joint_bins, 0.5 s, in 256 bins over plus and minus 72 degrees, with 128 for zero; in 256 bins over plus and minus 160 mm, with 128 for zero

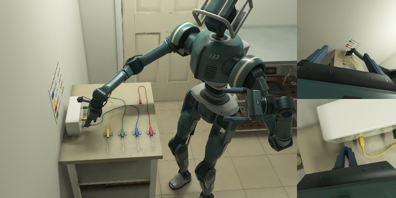R joints 58 22 -55 55 -146 76 58, 657 -272 53, 34 -21 -92, -53 -85 0, 12. L joints 3 47 54 128 -68 76 3, 354 337 461, 72 -69 -7, -64 -69 34, 110. Torso joints 488. Base. Camera 1094 806 1144, -48 -61 -63, -80 60 3

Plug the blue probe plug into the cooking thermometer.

131 125 128 119 129 124 124 0 128 128 128 128 128 128 128 255 128 128 128 128
